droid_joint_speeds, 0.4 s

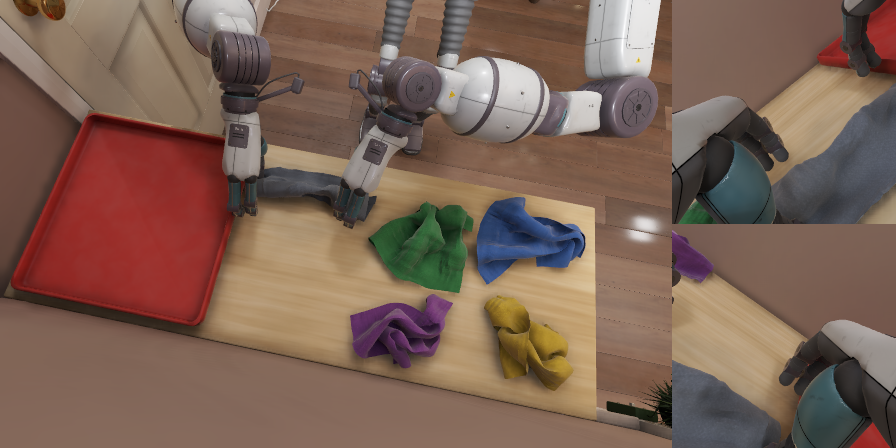R joints 43 55 -16 119 32 -64 36, 712 -365 44, 21 0 -98, 98 0 21, 72, tips 21 12 153, 30 104 155, 6 104 155. L joints 83 18 -72 110 14 -83 63, 698 -158 40, 21 -6 -98, -94 27 -22, 72, tips 21 -12 153, 30 -104 155, 6 -104 155. Torso joints 399. Base. Camera 980 -177 765, -29 -1 -96, -14 99 3

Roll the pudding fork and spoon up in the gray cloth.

[-0.03, -0.01, 0.00, -0.01, -0.03, 0.03, 0.00, 0.40, 0.000, 0.000, 0.000, 0.000, 0.000, 0.000, 0.000, 0.000, 0.000, -0.02, 0.00, -0.01, -0.01, -0.02, 0.02, 0.00, 0.40, 0.000, 0.000, 0.000, 0.000, 0.000, 0.000, 0.000, 0.000, 0.000, 0.000, 0.000, 0.000, 0.000]
